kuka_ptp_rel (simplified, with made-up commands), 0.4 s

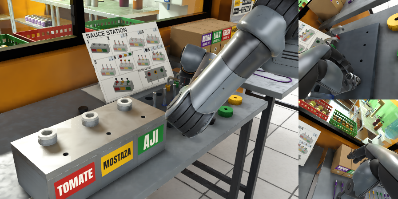R joints 12 79 31 132 74 -113 57, 432 -396 466, -1 0 -100, 90 -43 -1, 96, tips 17 -13 122, 29 106 123, 6 107 125, -18 107 121. L joints 24 32 -64 119 23 -62 21, 411 -63 54, 0 0 -100, -54 84 0, 16, tips 17 -30 124, 25 -62 125, 6 -63 125, -13 -40 67. Torso joints 690. Base. Camera -67 907 543, 51 -74 -43, -82 -58 3

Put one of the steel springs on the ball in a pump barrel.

L: PTP_REL {A1 1.30, A2 0.60, A3 1.50, A4 2.99, A5 1.91, A6 -3.13, A7 0.47}
L: GRIP(0.3)
L: SET_thumb({thumb_x 0.5, thumb_y -8.1, thumb_z -2.3})
L: SET_index({index_x -0.5, index_y 3.4, index_z -1.3})
L: SET_middle({middle_x 0.0, middle_y 4.3, middle_z -1.4})
L: SET_ring({ring_x 0.0, ring_y -0.1, ring_z -4.8})
